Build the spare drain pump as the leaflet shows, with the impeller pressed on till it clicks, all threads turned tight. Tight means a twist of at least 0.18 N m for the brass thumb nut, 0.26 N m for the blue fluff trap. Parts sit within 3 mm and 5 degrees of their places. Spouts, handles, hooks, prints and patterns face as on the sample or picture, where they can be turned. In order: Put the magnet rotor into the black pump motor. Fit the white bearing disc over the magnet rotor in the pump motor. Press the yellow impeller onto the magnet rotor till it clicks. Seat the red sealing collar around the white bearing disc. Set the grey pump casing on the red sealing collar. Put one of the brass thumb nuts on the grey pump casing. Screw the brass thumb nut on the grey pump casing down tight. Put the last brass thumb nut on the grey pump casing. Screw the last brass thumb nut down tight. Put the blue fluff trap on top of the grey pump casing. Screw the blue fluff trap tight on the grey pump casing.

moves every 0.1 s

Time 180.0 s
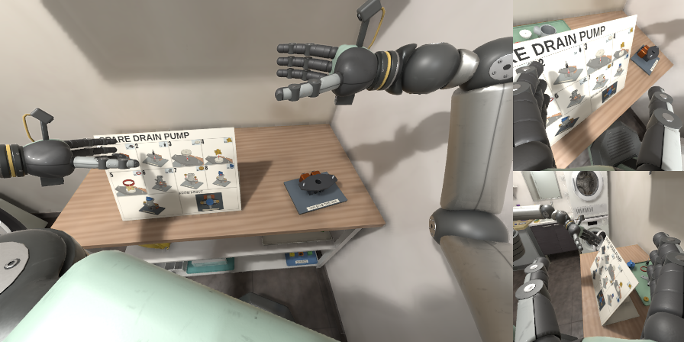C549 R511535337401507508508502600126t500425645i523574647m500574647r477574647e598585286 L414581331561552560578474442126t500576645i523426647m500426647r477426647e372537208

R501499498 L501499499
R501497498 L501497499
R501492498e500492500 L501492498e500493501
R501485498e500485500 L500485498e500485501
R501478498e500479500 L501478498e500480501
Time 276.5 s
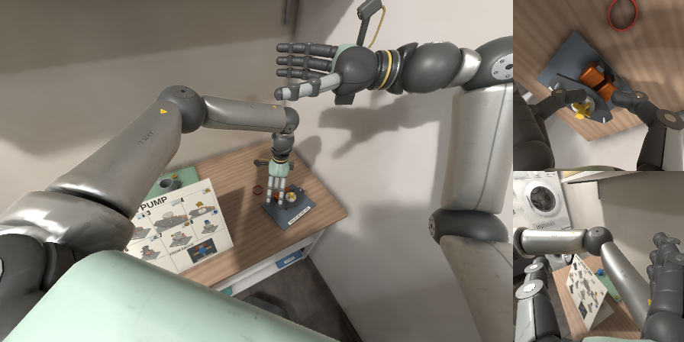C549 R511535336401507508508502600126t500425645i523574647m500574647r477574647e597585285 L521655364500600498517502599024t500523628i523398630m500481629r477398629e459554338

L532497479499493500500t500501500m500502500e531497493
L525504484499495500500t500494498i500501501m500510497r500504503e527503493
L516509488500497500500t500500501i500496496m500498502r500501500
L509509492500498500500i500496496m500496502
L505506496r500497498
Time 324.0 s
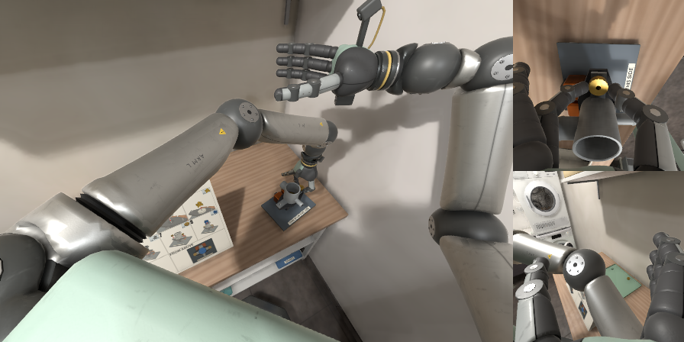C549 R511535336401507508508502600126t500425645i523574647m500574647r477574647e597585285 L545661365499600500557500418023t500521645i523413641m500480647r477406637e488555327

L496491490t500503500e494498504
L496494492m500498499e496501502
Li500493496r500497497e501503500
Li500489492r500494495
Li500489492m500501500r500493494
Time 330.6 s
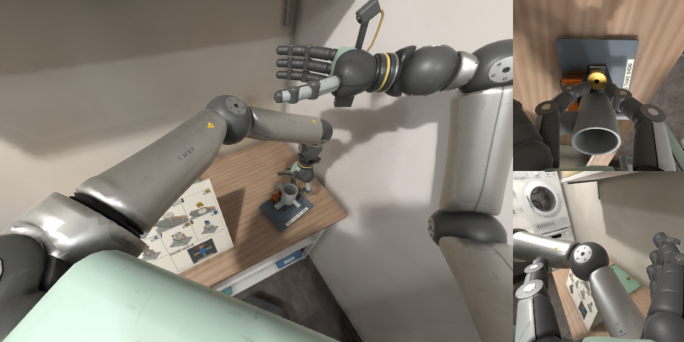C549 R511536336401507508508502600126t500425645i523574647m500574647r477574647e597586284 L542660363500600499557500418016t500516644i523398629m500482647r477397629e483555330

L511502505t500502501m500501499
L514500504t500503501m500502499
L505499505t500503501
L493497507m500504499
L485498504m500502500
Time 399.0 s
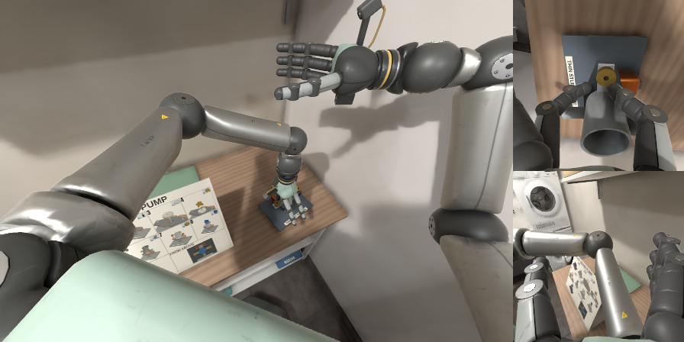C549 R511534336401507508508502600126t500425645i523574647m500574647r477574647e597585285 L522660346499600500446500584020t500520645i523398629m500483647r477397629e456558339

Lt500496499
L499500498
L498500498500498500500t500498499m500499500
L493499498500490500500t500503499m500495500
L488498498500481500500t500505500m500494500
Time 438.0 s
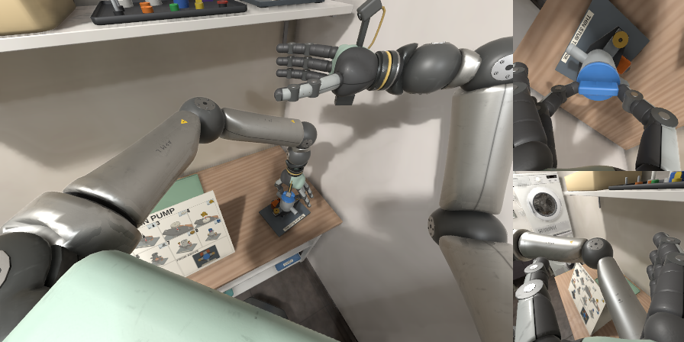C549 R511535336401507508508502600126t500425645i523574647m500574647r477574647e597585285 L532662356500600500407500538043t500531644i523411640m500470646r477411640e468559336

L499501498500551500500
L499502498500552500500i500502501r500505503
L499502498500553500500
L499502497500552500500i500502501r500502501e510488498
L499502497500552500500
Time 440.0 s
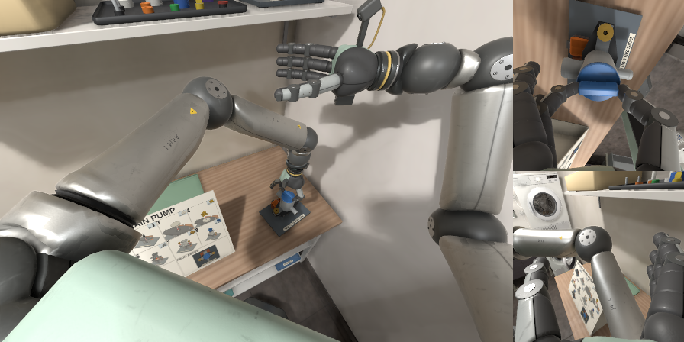C549 R511535336401507508508502600126t500425645i523574647m500574647r477574647e597585285 L532663357499600500566500425043t500531644i523423645m500470646r477421645e473548335

hold
hold
L498504499500518500500
L498504499500534500500
L498504499500526500500
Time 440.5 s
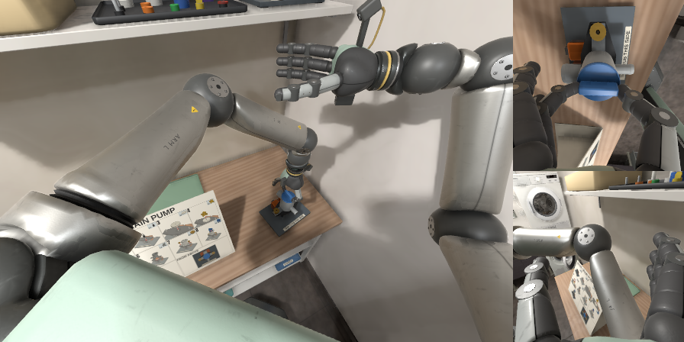C549 R511535336401507508508502600126t500425645i523574647m500574647r477574647e597585285 L532663357499600500545500411043t500531644i523423645m500470646r477421645e475546334

hold
hold
hold
L498504499500512500500
L498504500500525501500
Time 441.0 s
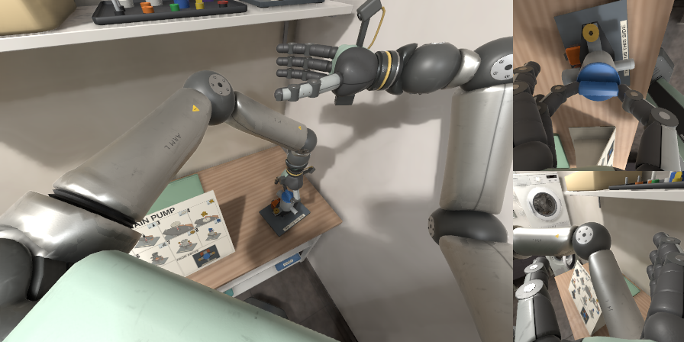C549 R511535336401507508508502600126t500425645i523574647m500574647r477574647e597585285 L532663357500600500530500405043t500531644i523423645m500470646r477421645e475545334

L499504499500529501500
L499505499500527500500e512493494
L498504499500517500500e511492494
hold
hold
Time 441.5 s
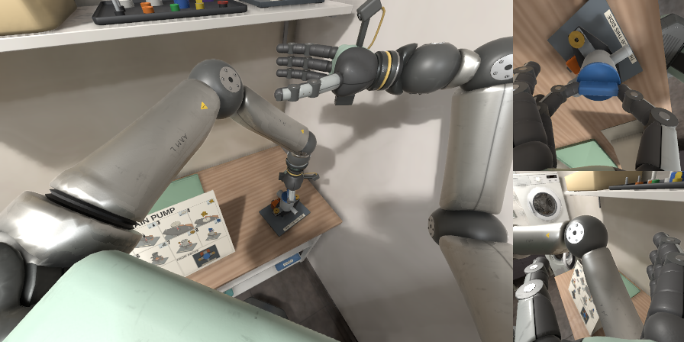C549 R511535336401507508508502600126t500425645i523574647m500574647r477574647e597585285 L531663357499600500493500400043t500531644i523423645m500470646r477421645e479540332

hold
L499502499t500476492m500536486
L499499499t500492498m500513497
Lt500501500m500500501
L499499499
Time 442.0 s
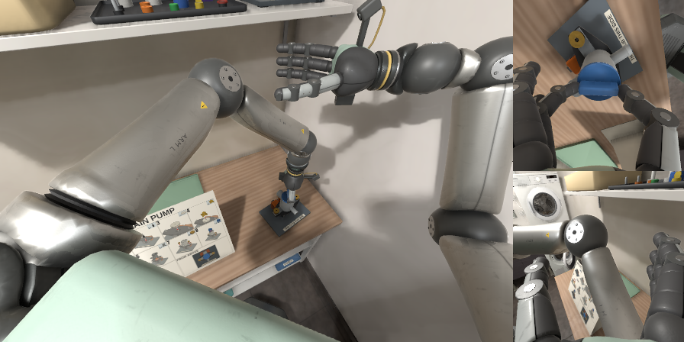C549 R511535336401507508508502600126t500425645i523574647m500574647r477574647e597585285 L531663357499600500493500400047t500533644i523423645m500469646r477421645e479539331

L498498499m500499500
L498498499500498499500t500500499
L499498499500486500500t500502500m500498499
L499499499500472500500t500507500i500492496m500494499r500492496
L499500499500459500500t500509501i500484491m500493500r500486492
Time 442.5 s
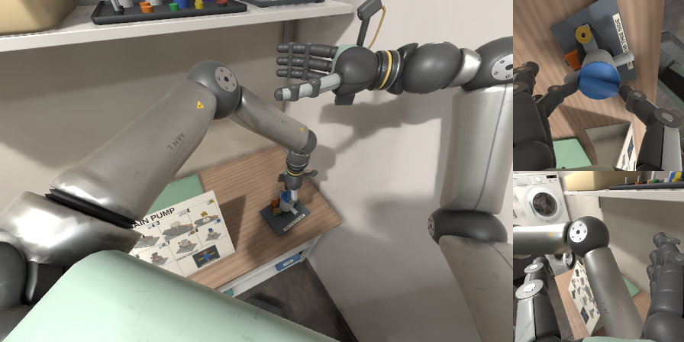C549 R511535336401507508508502600126t500425645i523574647m500574647r477574647e597585285 L531662357499600500514500401052t500536644i523422645m500466646r477420644e478541332

L499500499500451500500t500506500i500481489r500486492
L499500499500448500500t500503500i500484490r500487491e487526508
L499499499500448500500i500489492r500489492
L498499499500448500500r500491493
L499499498500448500500i500497497
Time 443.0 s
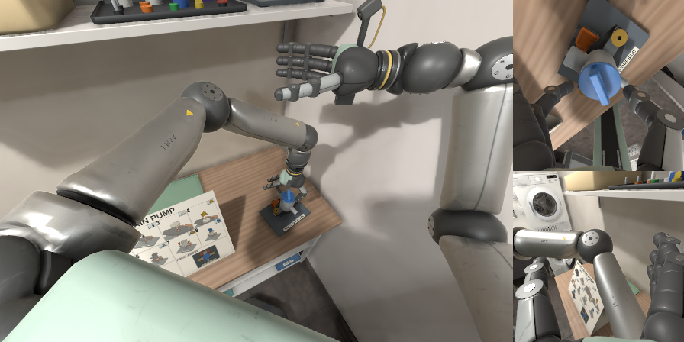C549 R511535336401507508508502600126t500425645i523574647m500574647r477574647e597585285 L531662356499600499593501464063t500541645i523399631m500461646r477400631e471551335

L499500498500448500500i500498498
L499500499500449500500i500498498r500498499e499511501
L500500499500448500500i500497497
L500499499501448500500
L499500498500449500500
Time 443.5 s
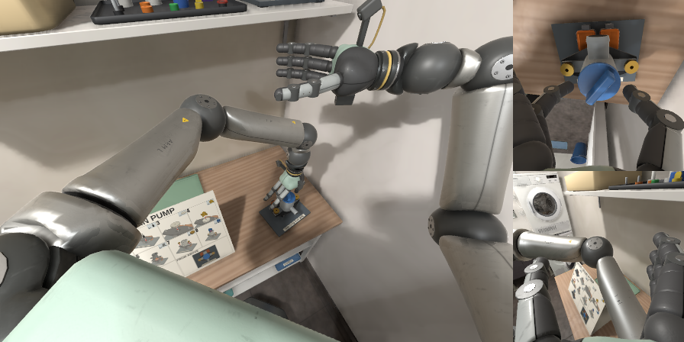C549 R511535336401507508508502600126t500425645i523574647m500574647r477574647e597585285 L531662356499600499588501548063t500541645i523400631m500461646r477398630e468558336

L499499499500448500500i500496497r500499499
L499499499500447500500i500497498r500498498e500508499
L499499498500449500500e504501500
L500499499500462500500
L500500499500476500500
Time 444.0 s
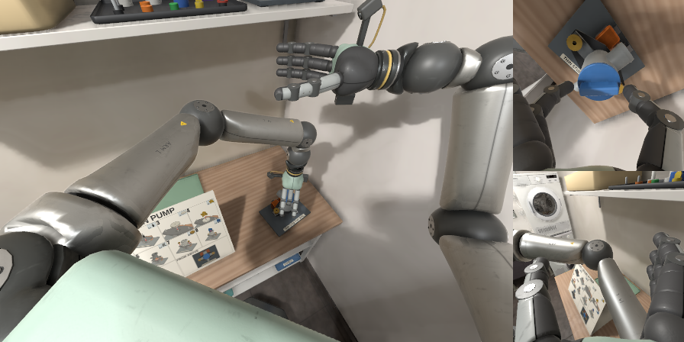C549 R511535336401507508508502600126t500425645i523574647m500574647r477574647e597585285 L531662356500600499513501599063t500541645i523398630m500461646r477399631e467561336

L499500499500488500500
hold
hold
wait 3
L500499498
hold
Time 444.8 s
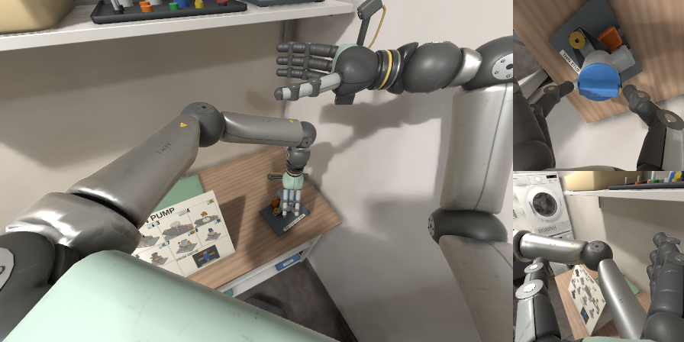C549 R511535336401507508508502600126t500425645i523574647m500574647r477574647e597585285 L531662356500600499507501600063t500541645i523399630m500461646r477399631e467562336

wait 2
Lt500497500m500503500r500498498
Lt500495500m500505500
hold
Lt500495500m500505500r500498498
Lt500495500m500505500
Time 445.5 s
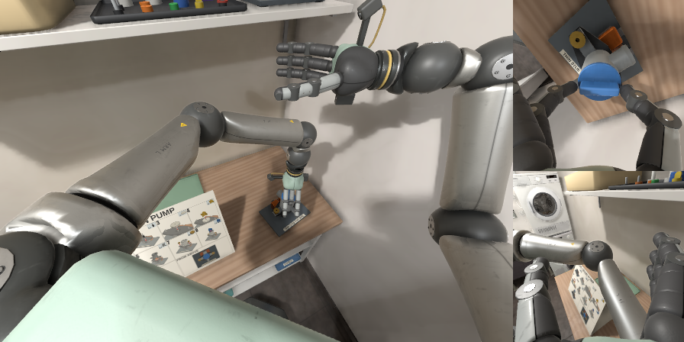C549 R511535336401507508508502600126t500425645i523574647m500574647r477574647e597585285 L532662356500600499507501600053t500536645i523399630m500466646r477400631e467562336

Lm500505500
Lt500495500m500505500
Lt500501500m500505500
Lt500494499i500499499m500509498r500498498
Lt500482496i500502501m500526492r500501500
Lt500470490i500505504m500541482r500503503
Lt500468488i500507505m500544478r500505504
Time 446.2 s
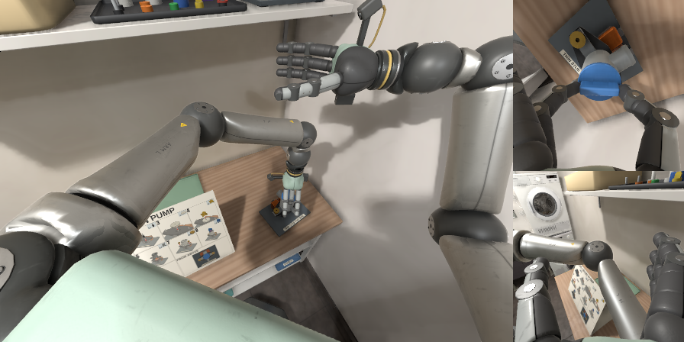C549 R511535336401507508508502600126t500425645i523574647m500574647r477574647e597585285 L532662356500600499507501600044t500533645i523403634m500471646r477403634e467562336

Lt500467487i500505504m500545477r500505504
Li500503502r500505504
L499500498t500468488i500501501r500505503
L499503498i500501501
L499504498i500502501r500503502
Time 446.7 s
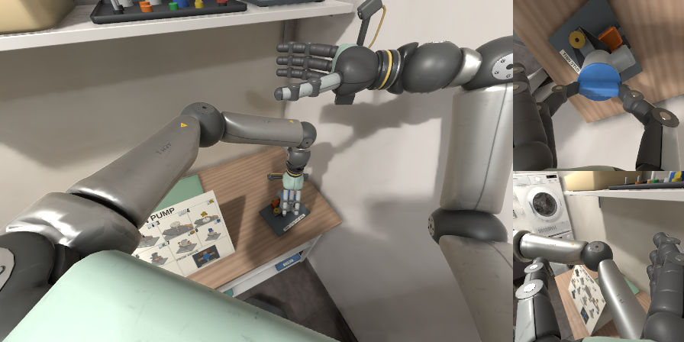C549 R511535336401507508508502600126t500425645i523574647m500574647r477574647e597585285 L532663356500600499507501600043t500532644i523410639m500471646r477411639e467562336

Lr500506503
hold
hold
L498503498500512500500r500505502
L498503498500525500500r500505502
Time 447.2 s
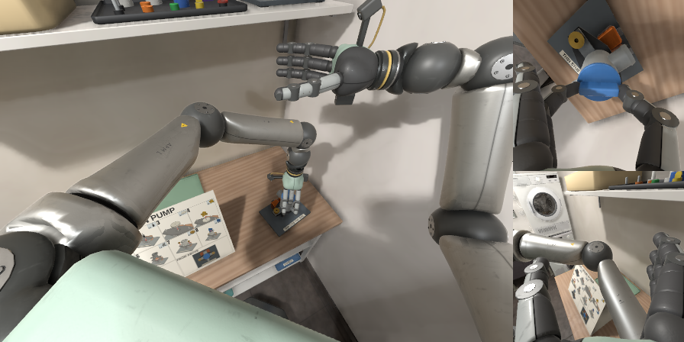C549 R511535336401507508508502600126t500425645i523574647m500574647r477574647e597585285 L532663356500600500513500599043t500532644i523416643m500471646r477417643e467562336

L498504498500530500500e506491499
L498504498500528501500e508494498
L498503498500518501500e506499498
L498503498500507500500
hold
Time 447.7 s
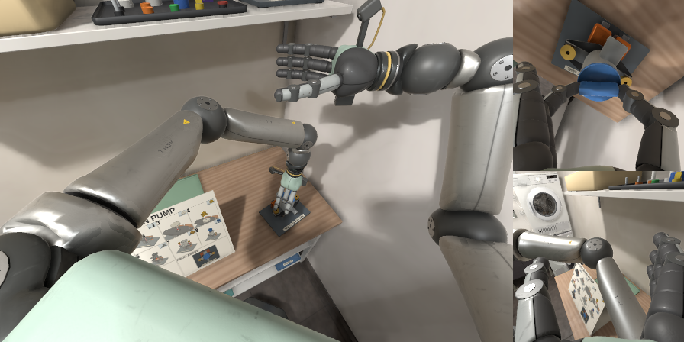C549 R511535336401507508508502600126t500425645i523574647m500574647r477574647e597586285 L531663356499600499549501587043t500532644i523417643m500471646r477421644e468559336

hold
L498503498500514500500
L498504498500527500500
L498504498500533500500
L498503498500531500500
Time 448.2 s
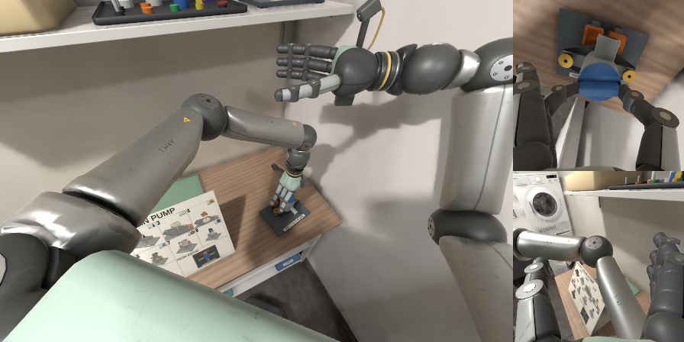C549 R511535336401507508508502600126t500425645i523574647m500574647r477574647e597586285 L531663357500600499574501568043t500532644i523417643m500471646r477421644e469557336

L498503498500520501500
hold
L498503498500502500500
hold
L498503498500502500500
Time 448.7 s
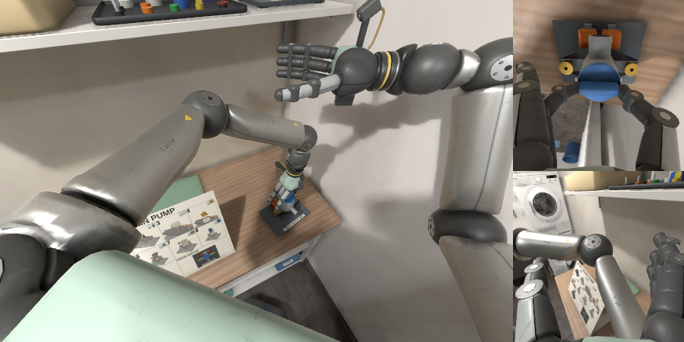C549 R511535336401507508508502600126t500425645i523574647m500574647r477574647e597586285 L531663357499600499584501554043t500532644i523417643m500471646r477421644e470555336

L498503498500510500500
L498503498500516500500
L498503498500513500500
hold
hold
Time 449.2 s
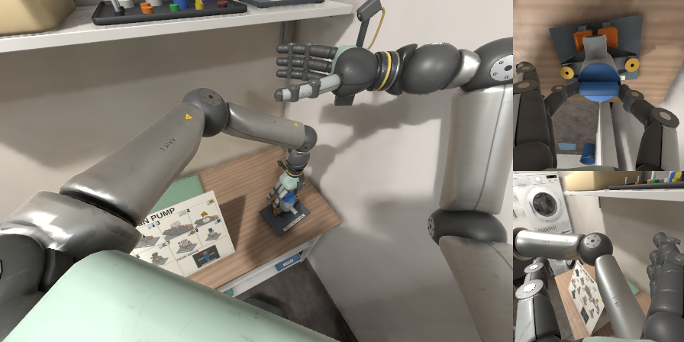C549 R511535336401507508508502600126t500425645i523574647m500574647r477574647e597586285 L531663357499600499591501541043t500532644i523417643m500471646r477421644e470554336

L498501498t500475493i500496497m500536486r500501501
L498499498t500491498i500498499m500513497r500501500
L498499498t500501500i500499500m500500501r500500499
L498497498r500499500
L498489498m500499500r500499500
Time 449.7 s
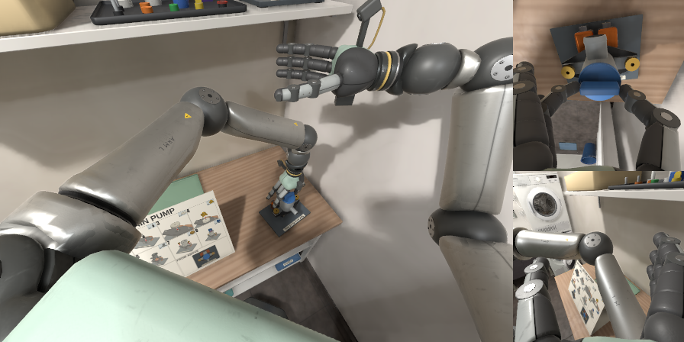C549 R511535336401507508508502600126t500425645i523574647m500574647r477574647e597586285 L531662356499600499591501540048t500535645i523416643m500469647r477421644e470554335

L498478498t500500499
L497464497t500502500i500497498m500496499r500496498
L494455494t500506500i500492495m500492500r500490494
L487455485t500508501i500487491m500491500r500484491e481470502
L480460476t500506500i500487491r500484490e475473502
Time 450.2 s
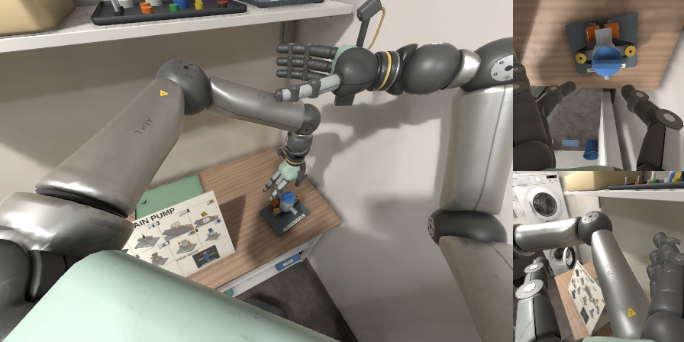C549 R511535336401507508508502600126t500425645i523574647m500574647r477574647e597586285 L527643352500600500592500540060t500540645i523407637m500462646r477409638e463542337

L478468474t500503500i500491493r500487491e475478501
L481477477r500492494
L486485484i500495496r500495496
L491491490
L496496494r500499499
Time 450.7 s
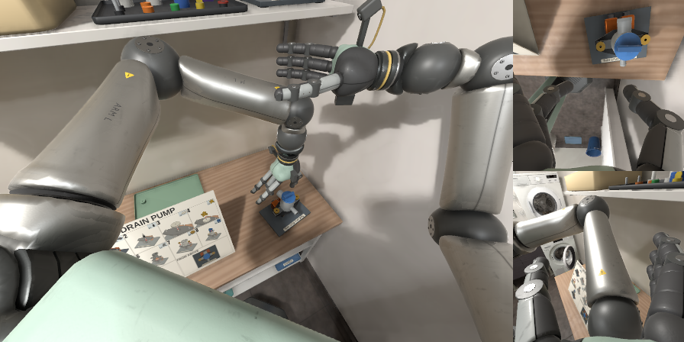C549 R511535336401507508508502600126t500425645i523574647m500574647r477574647e597585285 L520633343500600500592500540064t500542644i523399631m500460646r477398630e452533337

Li500498498
Li500498498
L499499499
Li500497497r500498498
hold
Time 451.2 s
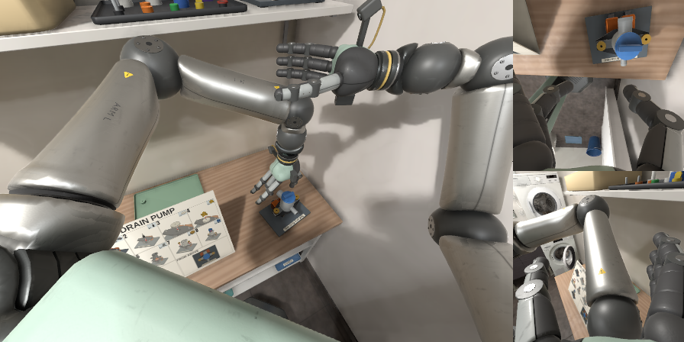C549 R511535336401507508508502600126t500425645i523574647m500574647r477574647e597585285 L520633343499600499592501540064t500542644i523400631m500460646r477399631e452533337

hold
hold
hold
hold
hold
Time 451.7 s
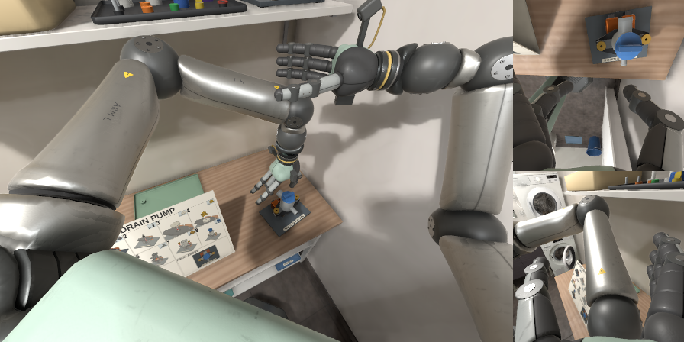C549 R511535336401507508508502600126t500425645i523574647m500574647r477574647e597585285 L520633343499600499592501540064t500542644i523399631m500460646r477399631e452533337

done
